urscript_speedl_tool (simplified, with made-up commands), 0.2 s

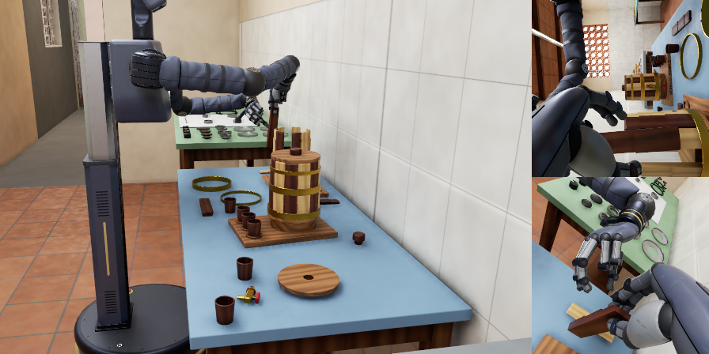R 40 268 1959, -6 100 2, -28 -3 96, 5, tips 15 37 124, 24 57 125, 6 57 125, -10 42 56, -22 41 51. L -7 332 2017, 64 49 -58, 49 31 81, 54, tips 15 -12 124, 24 -81 125, 6 -81 125, -10 -40 66, -21 -39 60. Base. Camera 559, 0 27 96, 100 -2 0

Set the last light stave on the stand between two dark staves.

right: speedl(in_tool([-0.131, -0.036, 0.110, 0.07, -0.15, 0.18]), a=5)
right: rq_move(255)
right: set_thumb([0.000, 0.000, 0.000])
right: set_index([0.000, 0.000, 0.000])
right: set_middle([0.000, 0.000, 0.000])
right: set_ring([0.000, 0.000, 0.000])
right: set_little([0.000, 0.000, 0.000])
left: speedl(in_tool([0.051, 0.139, 0.123, -0.74, 0.59, -0.42]), a=5)
left: rq_move(112)
left: set_thumb([0.000, 0.000, 0.000])
left: set_index([0.000, 0.000, 0.000])
left: set_middle([0.000, 0.000, 0.000])
left: set_ring([0.000, 0.000, 0.000])
left: set_little([0.000, 0.000, 0.000])
set_base([0.000, 0.000, 0.00])
